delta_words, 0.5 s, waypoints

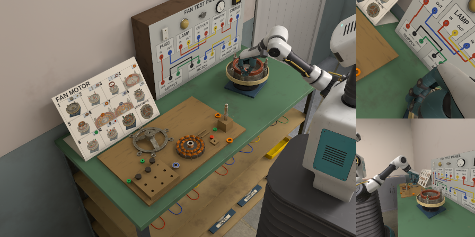R 258 917 1302, -3 100 0, -88 -3 48, 0, tips 15 42 124, 24 50 125, 6 51 125, -10 41 60, -21 40 54. Base. Camera 1098, -3 67 74, 100 4 0

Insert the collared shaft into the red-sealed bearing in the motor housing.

R left 27 near 38 tipaway 1 ccw 22 tipleft 1t501504499i499498499m500499499r500500500l501499501 B500500500
